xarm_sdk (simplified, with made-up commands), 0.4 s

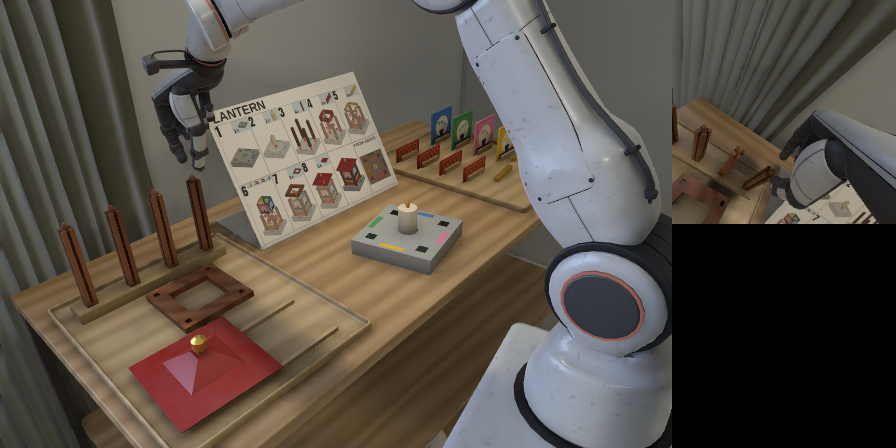R 798 -89 224, 1 0 -100, 98 -20 1, 18, tips 21 39 176, 22 94 178, 9 62 105, -14 57 94, -30 56 85. Base. Camera 38 517 585, 51 -71 -49, -83 -56 -6
arm.set_servo_cartesian([798.1, -89.1, 223.6, 179.5, 0.0, 78.2])
arm.set_gripper_position(114)
arm.move_thumb(21.2, 38.7, 176.1)
arm.move_index(21.9, 94.5, 177.9)
arm.move_middle(8.9, 62.0, 105.2)
arm.move_ring(-13.8, 57.2, 93.9)
arm.move_little(-30.4, 55.7, 84.8)
base.move(0.0, 0.0, 0.0)

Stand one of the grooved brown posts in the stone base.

arm.set_servo_cartesian([797.4, -88.9, 195.3, 179.5, 0.1, 77.7])
arm.set_gripper_position(118)
arm.move_thumb(21.3, 38.3, 176.2)
arm.move_index(21.7, 95.1, 178.0)
arm.move_middle(8.8, 62.2, 105.2)
arm.move_ring(-14.3, 57.1, 93.8)
arm.move_little(-30.1, 55.7, 85.1)
base.move(0.2, 0.0, 0.0)
